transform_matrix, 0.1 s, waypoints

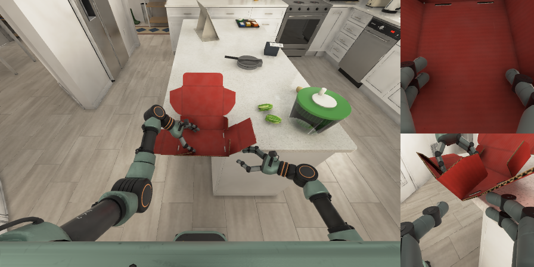R 456 -194 44, 50 83 -25, 86 -52 0, 50, tips 0 -34 145, 12 33 146, -12 33 147. L 565 29 21, -2 -70 -72, -99 9 -6, 107, tips 0 62 145, 12 -61 147, -12 -61 146. Base. Head 0 52. Camera 125 -1 631, 62 0 -79, 0 -100 0
right matrix: 0.131 0.855 0.501 0.456 0.213 -0.518 0.828 -0.194 0.968 -0.002 -0.250 0.044; gripper: 0.050; thumb: 0.000 -0.034 0.145; index: 0.012 0.033 0.146; middle: -0.012 0.033 0.147
left matrix: -0.109 -0.994 -0.023 0.565 -0.713 0.094 -0.695 0.029 0.693 -0.059 -0.718 0.021; gripper: 0.107; thumb: 0.000 0.062 0.145; index: 0.012 -0.061 0.147; middle: -0.012 -0.061 0.146
base: 0.000 0.000 0.000
head: -0.001 0.906

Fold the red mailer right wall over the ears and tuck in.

right matrix: 0.140 0.855 0.499 0.457 0.226 -0.519 0.825 -0.188 0.964 -0.002 -0.266 0.052; index: 0.012 0.033 0.147; middle: -0.012 0.034 0.147
left matrix: -0.106 -0.994 -0.019 0.564 -0.714 0.090 -0.694 0.028 0.692 -0.060 -0.719 0.012; gripper: 0.092; thumb: 0.000 0.055 0.147; index: 0.012 -0.061 0.146; middle: -0.012 -0.055 0.148
head: -0.004 0.906
